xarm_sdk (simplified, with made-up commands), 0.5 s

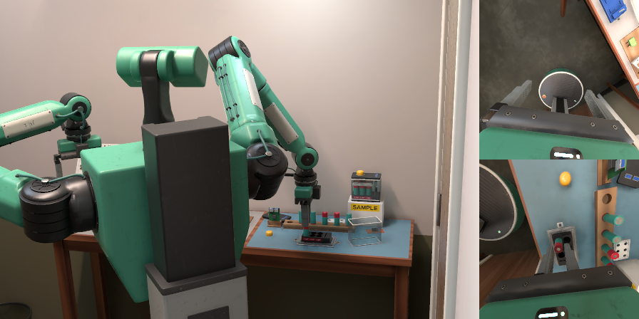R 346 -525 71, 0 0 -100, 77 -64 0, 22. L 463 107 280, 0 0 -100, 0 -100 0, 110. Camera -1248 378 806, 88 -38 -28, -41 -91 -5
right.set_servo_cartesian([346.4, -525.4, 71.4, 179.8, 0.2, 50.1])
right.set_gripper_position(168)
left.set_servo_cartesian([463.2, 107.4, 279.5, -179.9, 0.1, 0.0])
left.set_gripper_position(850)

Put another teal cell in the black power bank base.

right.set_servo_cartesian([401.6, -551.0, 99.4, 179.7, 0.0, 60.9])
right.set_gripper_position(224)
left.set_servo_cartesian([462.9, 108.2, 279.6, -179.9, 0.1, 0.1])
